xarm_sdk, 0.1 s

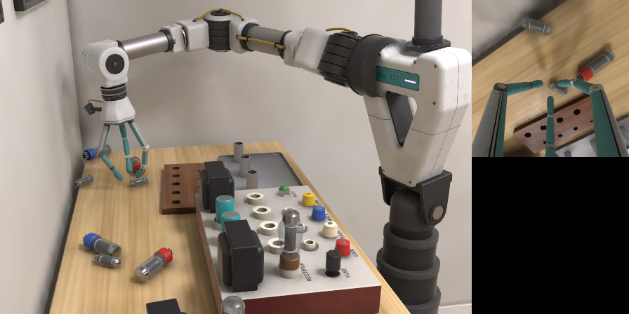R 502 -493 41, -10 -2 -99, -98 -15 10, 36, tips 0 -25 199, 21 13 199, -21 12 199. Base. Camera 920 809 570, -46 -82 -34, -87 49 -1
arm.set_servo_cartesian([502.4, -492.7, 41.2, 174.0, -0.1, -81.3])
arm.set_gripper_position(177)
arm.move_thumb(0.0, -24.6, 198.9)
arm.move_index(21.1, 12.5, 199.2)
arm.move_middle(-21.4, 12.4, 198.9)
base.move(0.0, 0.0, 0.0)

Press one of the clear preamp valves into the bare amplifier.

arm.set_servo_cartesian([501.0, -490.1, 19.6, 174.1, -0.1, -81.3])
arm.set_gripper_position(135)
arm.move_thumb(0.0, -19.5, 197.9)
arm.move_index(15.1, 8.5, 197.2)
arm.move_middle(-15.4, 8.3, 196.9)
base.move(0.0, -0.2, 0.0)
